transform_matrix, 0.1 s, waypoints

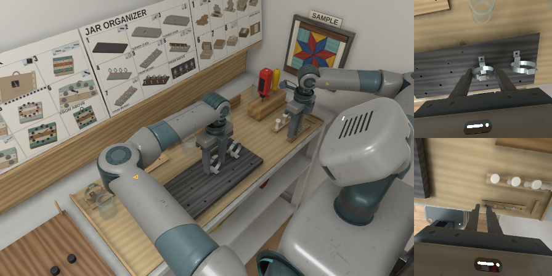R 425 -476 58, 0 3 -100, -2 -100 -3, 20. L 519 -120 73, 0 0 -100, -1 -100 0, 63. Base. Camera 13 413 887, 52 -51 -68, -70 -71 0
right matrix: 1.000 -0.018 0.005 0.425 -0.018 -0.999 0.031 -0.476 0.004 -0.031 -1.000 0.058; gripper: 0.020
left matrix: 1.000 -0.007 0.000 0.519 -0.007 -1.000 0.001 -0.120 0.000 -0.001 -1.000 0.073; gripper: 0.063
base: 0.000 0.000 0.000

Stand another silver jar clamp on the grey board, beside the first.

right matrix: 1.000 -0.018 0.005 0.425 -0.018 -0.999 0.030 -0.476 0.004 -0.031 -1.000 0.058
left matrix: 1.000 0.002 0.002 0.519 0.002 -1.000 -0.006 -0.120 0.002 0.006 -1.000 0.071; gripper: 0.077
